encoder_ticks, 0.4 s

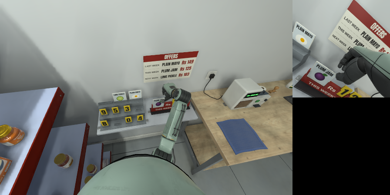R joints 30 22 102 27 -77 -29, 685 -218 194, 28 1 -96, 96 6 28, 19, tips 19 37 149, 27 75 150, 5 75 150, -16 76 145. Torso joints 774. Base. Head -6 49. Camera 108 -9 852, 65 -7 -75, -11 -99 0
2394,2293,3205,2361,1175,1717,19,19,37,149,27,75,150,5,75,150,-16,76,145,774,0,0,2048,1976,2604

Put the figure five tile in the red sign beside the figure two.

2280,2187,3319,2295,1259,1808,19,20,37,149,27,75,150,5,75,150,-16,76,145,774,0,0,2048,1976,2604
